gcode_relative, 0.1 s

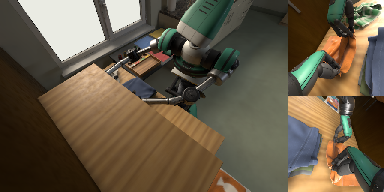R 577 -333 78, 0 1 -100, 38 93 1, 0, tips 14 36 125, 22 51 126, 3 51 126, -11 44 120, -28 48 109. L 598 -190 53, 1 0 -100, -73 68 -1, 0, tips 14 -38 125, 22 -49 125, 5 -49 125, -12 -47 122, -28 -49 109. Base. Camera 824 254 949, -41 -41 -81, -65 76 -6

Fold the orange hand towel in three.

T1 G91 G1 X-1.2 Y1.0 Z1.3 A0.1 B0.0 C-1.0 S0.0
T2 G91 G1 X-2.2 Y2.1 Z6.3 A0.1 B-0.1 C-0.6 S0.0
